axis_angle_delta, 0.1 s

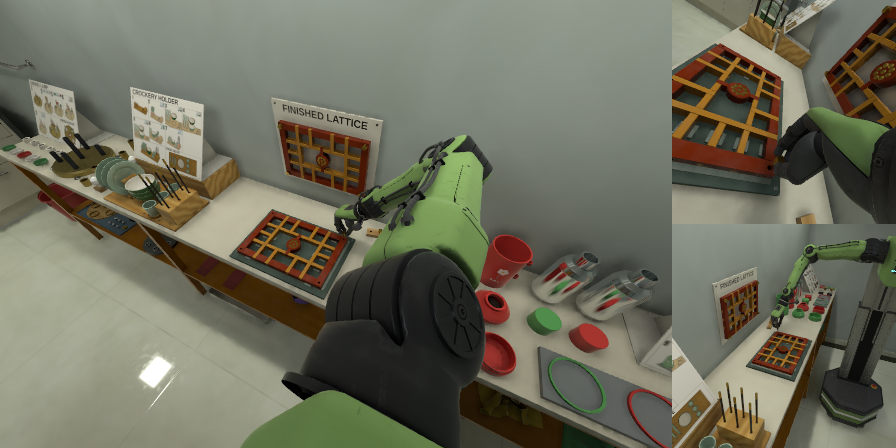R 301 -613 78, 0 -1 -100, 95 -31 0, 7, tips 15 35 124, 24 57 126, 6 55 125, -10 38 62. Base. Head -65 48. Camera 83 -72 764, 28 -61 -74, -91 -42 0

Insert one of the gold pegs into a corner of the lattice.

position: 0.0 -0.1 0.0; rotation: 0.69 0.28 -0.66 0.3; gripper: 0.0; thumb: 0.1 1.1 -0.3; index: -0.2 -0.7 -0.2; middle: 0.0 -0.5 -0.3; ring: 0.0 0.0 0.0
base: 0.0 0.0 0.0
head: 0.2 0.0
